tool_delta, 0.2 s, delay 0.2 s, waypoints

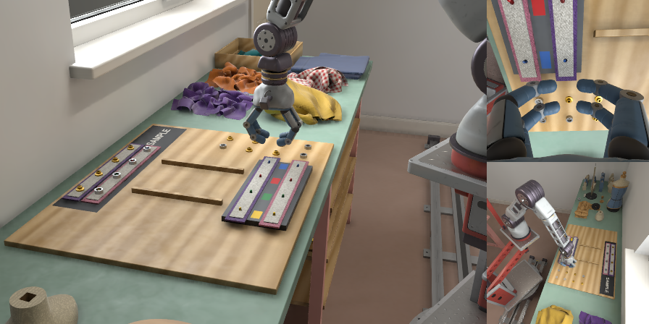R 72 517 1280, 0 100 0, -96 0 28, 26, tips 19 -22 130, 18 20 130, -18 20 130, -18 -20 130. Base. Camera 581, 0 41 91, 100 0 0

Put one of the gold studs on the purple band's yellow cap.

R464500500500500500499t500502500i500501500m500501500r500499500 B500500500
